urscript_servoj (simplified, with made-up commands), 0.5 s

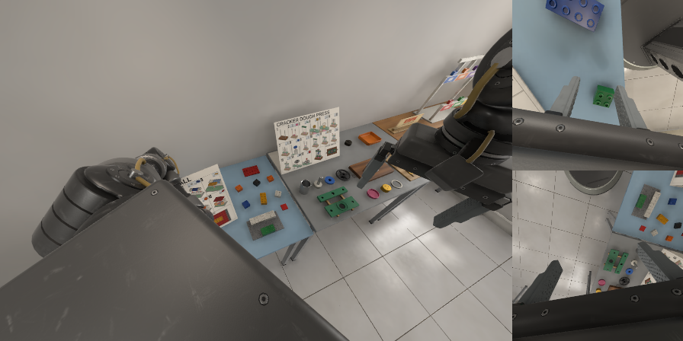R joints 156 3 -128 118 -29 44 -152, 383 -50 550, 0 0 -100, 0 100 0, 110. L joints 31 53 -108 132 -48 -68 -85, 116 290 55, 0 0 -100, -79 -62 0, 51. Torso joints 835. Base. Camera 110 49 806, 50 40 -77, 62 -78 0
right: servoj([2.7177, 0.0441, -2.2326, 2.0632, -0.5073, 0.7732, -2.6559])
right: rq_move(0)
left: servoj([0.5452, 0.9310, -1.8831, 2.3090, -0.8311, -1.1795, -1.4907])
left: rq_move(138)
set_torso([0.835])
set_base([0.000, 0.000, 0.0000])

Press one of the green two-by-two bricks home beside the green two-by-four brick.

right: servoj([2.7152, 0.0426, -2.2357, 2.0594, -0.5079, 0.7736, -2.6598])
left: servoj([0.1927, 1.0960, -1.7299, 2.3124, -0.1431, -1.2018, -2.3251])
set_base([0.000, 0.000, -0.0003])
